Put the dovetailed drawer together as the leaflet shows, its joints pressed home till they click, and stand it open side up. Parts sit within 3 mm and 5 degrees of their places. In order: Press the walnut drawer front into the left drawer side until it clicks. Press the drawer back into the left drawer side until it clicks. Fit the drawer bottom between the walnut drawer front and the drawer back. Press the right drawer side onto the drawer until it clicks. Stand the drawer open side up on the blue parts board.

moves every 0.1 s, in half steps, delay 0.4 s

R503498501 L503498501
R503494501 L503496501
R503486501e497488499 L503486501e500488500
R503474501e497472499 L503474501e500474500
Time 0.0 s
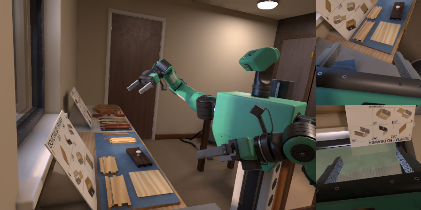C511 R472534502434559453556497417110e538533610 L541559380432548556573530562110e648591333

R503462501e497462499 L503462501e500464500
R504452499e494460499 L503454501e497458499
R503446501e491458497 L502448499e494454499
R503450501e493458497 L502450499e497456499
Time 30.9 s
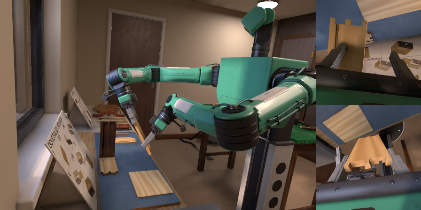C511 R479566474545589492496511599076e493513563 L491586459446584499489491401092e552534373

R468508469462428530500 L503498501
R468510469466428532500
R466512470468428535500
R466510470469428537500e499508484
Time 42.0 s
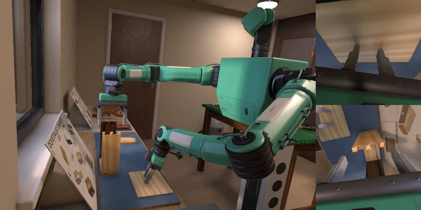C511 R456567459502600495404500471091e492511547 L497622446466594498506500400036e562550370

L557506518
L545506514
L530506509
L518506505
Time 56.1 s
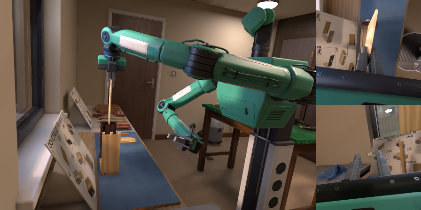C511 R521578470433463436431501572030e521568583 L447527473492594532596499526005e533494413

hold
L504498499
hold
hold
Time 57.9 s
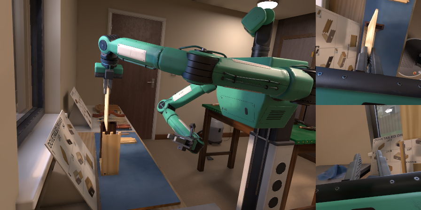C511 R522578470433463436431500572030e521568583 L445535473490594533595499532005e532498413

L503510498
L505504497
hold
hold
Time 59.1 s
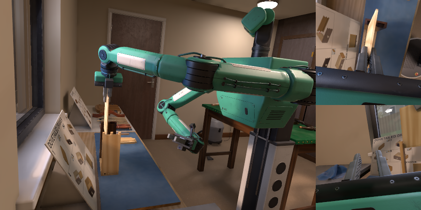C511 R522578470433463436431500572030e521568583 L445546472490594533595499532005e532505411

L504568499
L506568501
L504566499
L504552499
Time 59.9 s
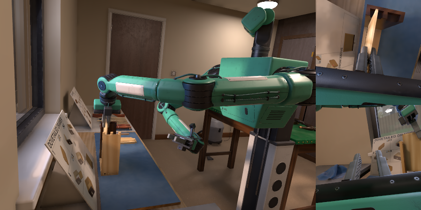C511 R522578470433463436431500572030e521568583 L445575472490594533595499532005e533519412

L504506499
hold
hold
L504500499502500499519
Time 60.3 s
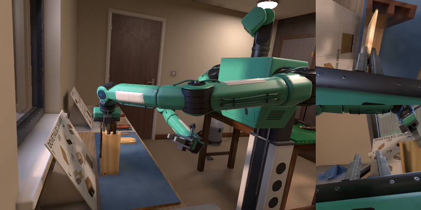C511 R522578470433463436431500572030e521568583 L445583472490594532595499532005e533523413

hold
hold
hold
L504490495
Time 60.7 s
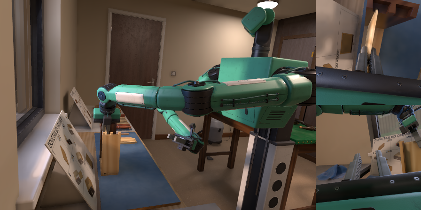C511 R522578470433463436431500572030e521568583 L445583472490594532595499532009e534524414

L506476491
L509456485
L511436476
L508432476
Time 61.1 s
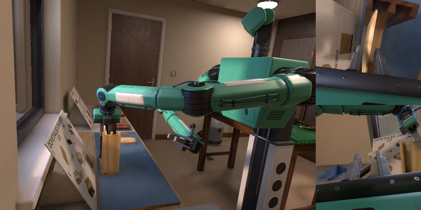C511 R522578470433463436431500572030e521568583 L445584472490594533595499532024e534524414

L507448481
L506470491
L504488495
L503496498498500501500
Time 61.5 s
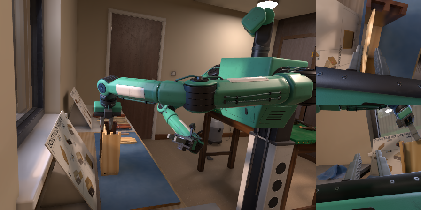C511 R522578470433463436431500572030e521568583 L446572468490594533595499532024e534518407

hold
L503498498500500500500
L503498498 B500497500
B500489499
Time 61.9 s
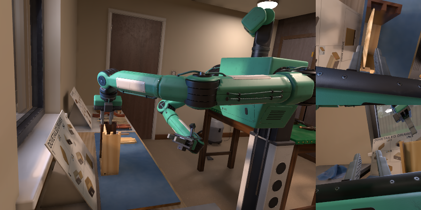C511 R522578470433463436431500572030e521568583 L446568467490594533595499532024e534516405

B500477500
B501465500
B501454500
B501446500
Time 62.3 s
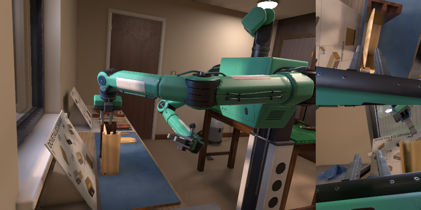C511 R521578471433463436431500572030e521568584 L446568467490594533595499532024e534516406

B501441500
B501438500
B500437500
B500439500
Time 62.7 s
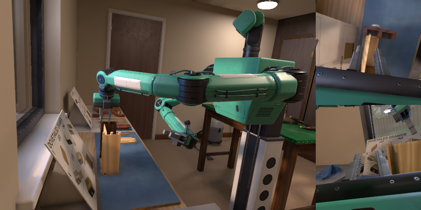C511 R516578487432463436431500573030e516568597 L441568484490594533595499532024e529516420

B501444499
B501451499
B501460500
B500470500
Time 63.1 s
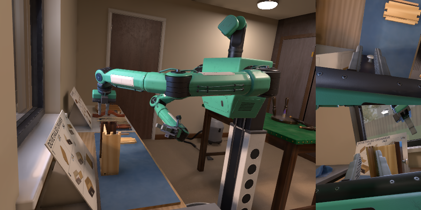C511 R507578513433463436431500572030e507568623 L432568510490594533595499532024e520516445

B500482500
hold
hold
hold
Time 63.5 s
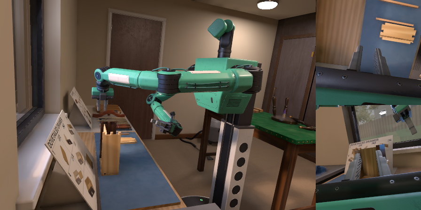C511 R499578534433463436431501572030e499568646 L424568531490594532595499532024e512516468

hold
hold
hold
hold
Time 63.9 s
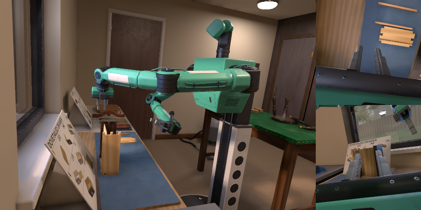C511 R499578534433463436431500572030e499568648 L424568531490594533595499532024e512516470

hold
R495504503503502493520 L503498498
R483514511509504485500
R468524521519506474500
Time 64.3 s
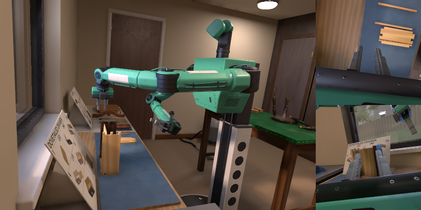C511 R499578535432463436431500573030e499568648 L424568532490594532595499532024e511516470

R458534527524508463500e495468537
R456538531526512456500e491464534
R458536530528512455500e491464530
R461536528530512454500e489462527
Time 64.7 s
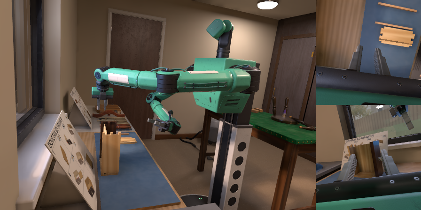C511 R496581537428472436433503574050e499567650 L424568532490594533595499532024e511516470

R464536529530514454500e484462515
R467536529530516454500e478460510
R466534532530516454500e476458504
R464534533530516454500e477458501
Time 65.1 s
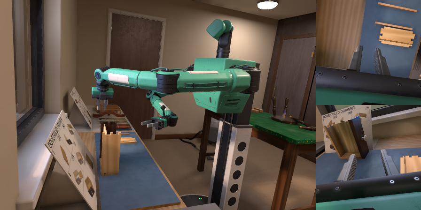C511 R485590545420515442442508581050e497558659 L424568532490594533595499532024e511516470

R465536535530516454500e475456498
R465536537530516454500
R466532536527516458500
R477524527521514470500
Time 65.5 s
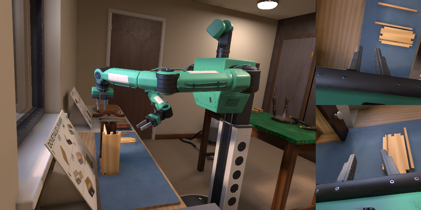C511 R477598552426554459455507589050e493549661 L424568532490594533595499532024e512516470

R487514516511508481500
R496506508506504491500
hold
hold
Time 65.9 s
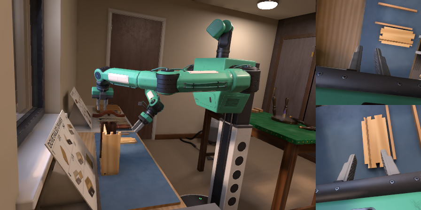C511 R470605559441578477466501594050e489543660 L424568532490594533595499532024e512516470

R502498499500500500500
R502500499
R500510500
R499524503
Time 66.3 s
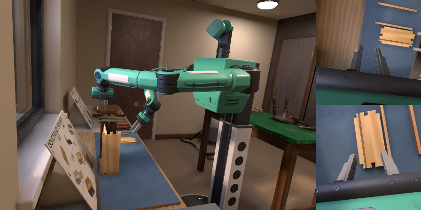C511 R469606560446582482468500595050e488541659 L424568532490594533595499532024e512516470

R498540504e503512498
R496550505e504516495
R499544503e506518494
R500532500e504514495
R502520496
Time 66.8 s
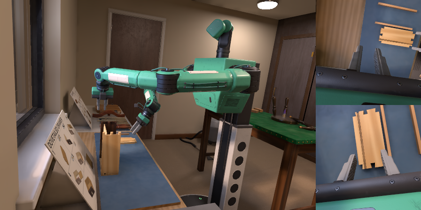C511 R468609561446582482468500595050e489542660 L424568532490594533595499532024e512516470

R506514491
R510512482
R512512478
R510514479501500497500
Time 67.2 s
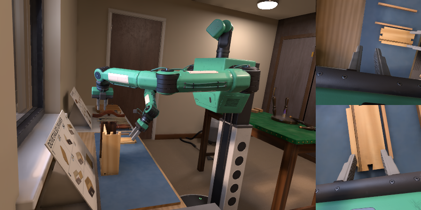C511 R467620561446582482468500595050e490546659 L424568532490594533595499532024e512516470

R508514483
hold
hold
hold
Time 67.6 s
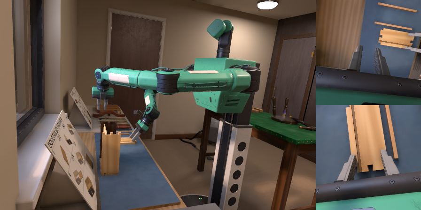C511 R468620558445581482469500595050e489548655 L424568532490594533595499532024e511516470

R505506497
R503498498
R501480502502498499500
R497462509503496501500e492470510 L506496498500498500540
R489448524510488501500 L515502505499492498540
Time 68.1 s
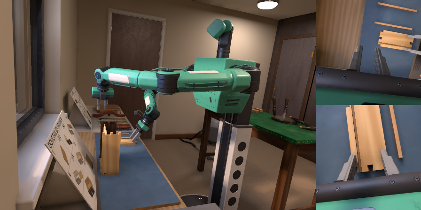C511 R469620557445581482469500595050e489548655 L424568532490594533595499532024e511516470

R481442541519478500500 L524514511497482499540
R474440555526470500500 L536530519495466496529
R470440563529466500500 L551540526494452494500
R467440567529464497500 L559548531494446494500
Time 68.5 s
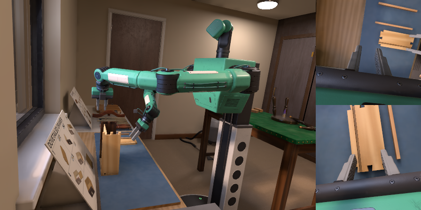C511 R468616558446582482467499595050e488545656 L424568532490594533595499532039e512516470

R467438567529462497500e517426548 L561550532495442496500
R467438567529462497500e522430548 L563550530494440499500
R466438565529462497500e527444545 L563550530496440501500
R470442563527464497500e529452541 L564550532498440501500
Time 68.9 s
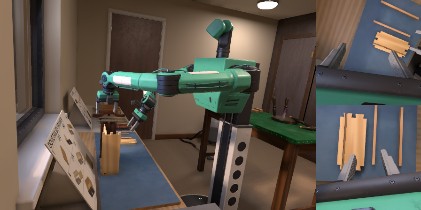C511 R462603570449585485448483584050e489531666 L431574536486596526584498555089e513517466

R472448556524468496500 L564550532498438501500
R480460542518476498500 L564550532498436504500
R489474524511484498500 L565552534500436507500
R495488511 L566552535501438509500
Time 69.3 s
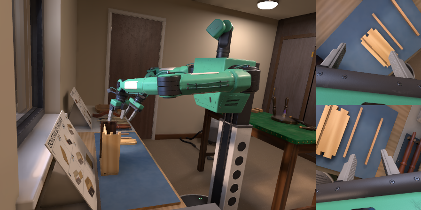C511 R455590585455589490426469560050e494516678 L444586544478597513552500586089e513519464

R498496501503498501500 L561548532502442511500
R502498499 L546536523501454509500
L532522515502472506500
L516508506501486502500
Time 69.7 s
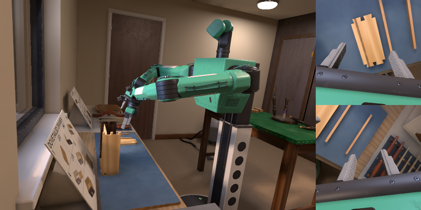C511 R450581595459591493415464539050e500510684 L460600552471596498500502600089e513528472

L506500501500496500500
L502498499
hold
hold
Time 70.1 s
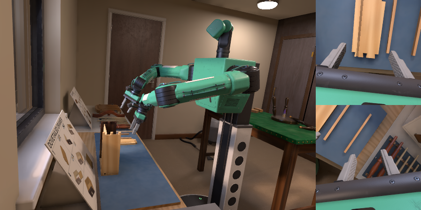C511 R450581595459591494415464539050e500510684 L468607557467594490472500596089e513533477

hold
hold
L500498500
hold
L502498499
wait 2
L500504493500498500500
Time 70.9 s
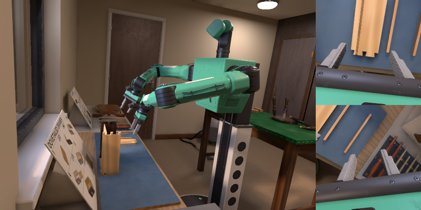C511 R450581595458591494415464539050e500510684 L469607557467594490470500595089e513533477

L497514488
L493536486501498502500
L493554486501498502500
L496554491
L498540497
L500526500
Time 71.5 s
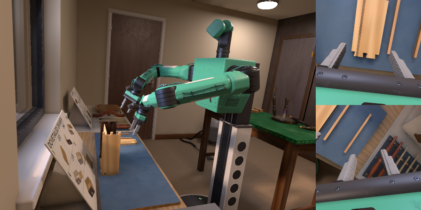C511 R450581595458591494415464539050e500510684 L468609556468594489469500595089e514534477

L503512501
L502504499
hold
hold
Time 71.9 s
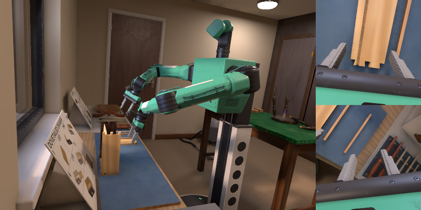C511 R450581595458591494415464539050e500510684 L466620554467594489468500595089e515540478

hold
L504498499500500500460
L504498499500500500460
L502498499500500500460
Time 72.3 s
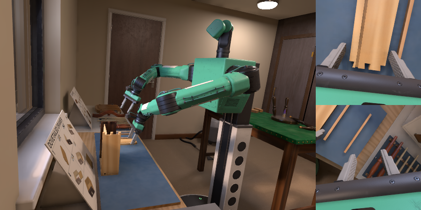C511 R450581595458591494415464539050e500510684 L466622554467594489468500595089e516541478

L502498499500500500490
L502498499500500500490
L502498499500500500490
hold
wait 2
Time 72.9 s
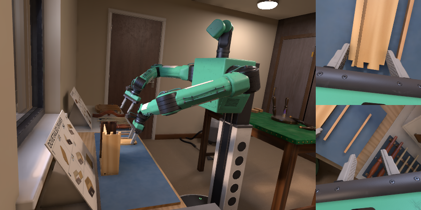C511 R450581595458591494415464539050e500510684 L466622554467594489468500595075e516541478

hold
L503486498
R503496498497502499486 L503472498
R508488487489506498500 L503450498
R515476476478512493500 L507430496503500501500
R523458459461524485500 L511416491508504502500
R529442443444532477500 L515410483511508502500e499454448
R535434434434534469500 L522406479514510503500e504452437
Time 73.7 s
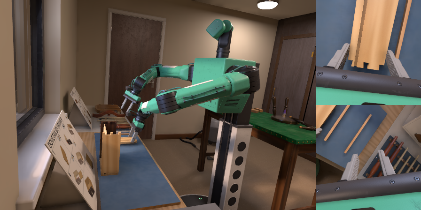C511 R450580594459591491416466542036e500510684 L466616554467594489468500595075e515538477

R537430433433534463500 L523404477518510502500e512458430
R535430434435530456500 L525404476518510502500
R534430435437526451500 L525404476518510502500
R534428435439524447500 L525404476518512502500
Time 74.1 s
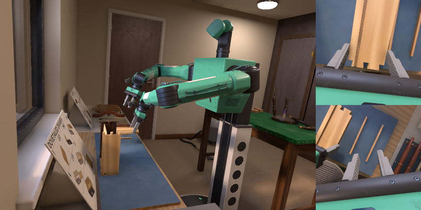C511 R455571584468589469423494564036e503509687 L468599552466594497472493596075e515531469

R537426435443522442500e499504498 L525404476518512502500
R538426437448518439500e492502496 L525404476518510502500
R534428442455516439500 L525404476519510504500e531468441
R525444455468510452500 L523408477517510503500
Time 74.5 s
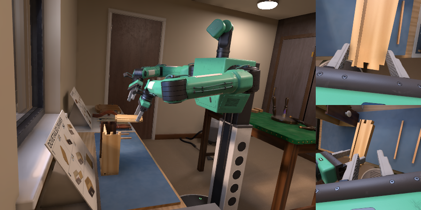C511 R463554568488571430452557567036e507510691 L474575546464592515482477596075e520520449

R519464471480506470500 L521412481517510503500
R510484486490502485500 L517436486513508501500
L512460490508504502500
L506482494504502502500
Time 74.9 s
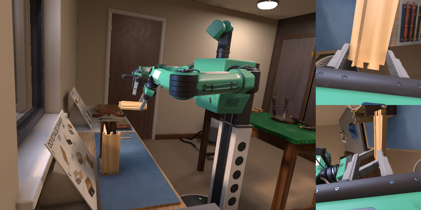C511 R469539556504547412491588546036e506510689 L479554541463588530490464593075e526513437

L503494498
hold
hold
R507504488
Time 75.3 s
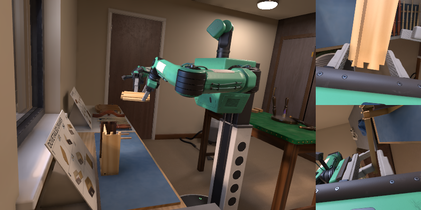C511 R470537555506542410498591542036e505511689 L482545539463585538494458590075e530511432

R508512476500502500500
R508522457
R508530442497502499500
R508532442
R508528450500502500500
